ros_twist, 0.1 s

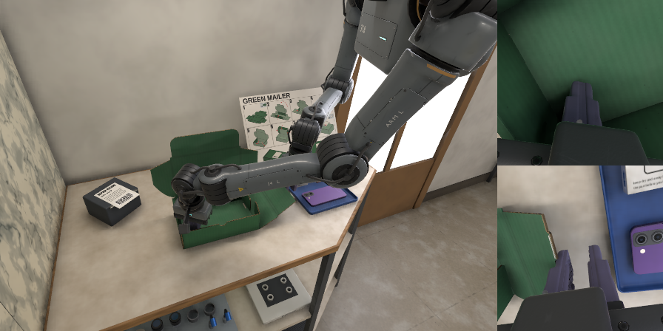R 237 -12 866, 12 -3 -99, -92 -37 -10, 20. L 526 146 817, 3 -15 -99, -97 23 -6, 0. Base. Camera 379 740 1449, 0 -83 -56, -100 -1 3

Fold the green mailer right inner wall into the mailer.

right_twist: {linear: {x: 0.096, y: 0.040, z: 0.124}, angular: {x: -0.04, y: 0.10, z: 0.00}}
right_gripper: {position: 0.020}
left_twist: {linear: {x: 0.000, y: 0.000, z: 0.000}, angular: {x: 0.00, y: 0.00, z: 0.00}}
left_gripper: {position: 0.000}
cmd_vel: {linear: {x: 0.000, y: 0.000}, angular: {z: 0.00}}
